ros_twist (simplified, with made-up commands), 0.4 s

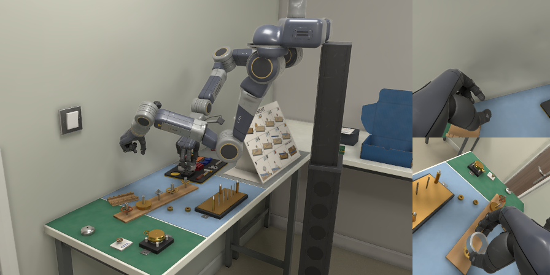R 386 87 113, 0 -1 -100, 12 99 -1, 36, tips 15 20 124, 24 70 125, 6 72 125, -10 42 56, -22 41 51. L 567 175 173, -4 -42 -91, -100 10 0, 9, tips 15 -30 124, 15 -65 125, 6 -44 74, -10 -40 66, -21 -39 60. Base. Camera -159 1393 666, 33 -90 -30, -94 -35 2

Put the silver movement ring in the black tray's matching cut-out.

right_twist: {linear: {x: 0.146, y: -0.139, z: -0.018}, angular: {x: 0.01, y: 0.00, z: -0.70}}
right_gripper: {position: 0.021}
right_thumb: {thumb_x: 0.000, thumb_y: 0.000, thumb_z: 0.000}
right_index: {index_x: 0.000, index_y: 0.000, index_z: 0.000}
right_middle: {middle_x: 0.000, middle_y: 0.000, middle_z: 0.000}
right_ring: {ring_x: 0.000, ring_y: 0.000, ring_z: 0.000}
right_little: {little_x: 0.000, little_y: 0.000, little_z: 0.000}
left_twist: {linear: {x: 0.000, y: 0.000, z: 0.000}, angular: {x: 0.00, y: 0.00, z: 0.00}}
left_gripper: {position: 0.010}
left_thumb: {thumb_x: 0.000, thumb_y: 0.000, thumb_z: 0.000}
left_index: {index_x: 0.000, index_y: 0.000, index_z: 0.000}
left_middle: {middle_x: 0.000, middle_y: 0.000, middle_z: 0.000}
left_ring: {ring_x: 0.000, ring_y: 0.000, ring_z: 0.000}
left_little: {little_x: 0.000, little_y: 0.000, little_z: 0.000}
cmd_vel: {linear: {x: 0.000, y: 0.000}, angular: {z: 0.000}}
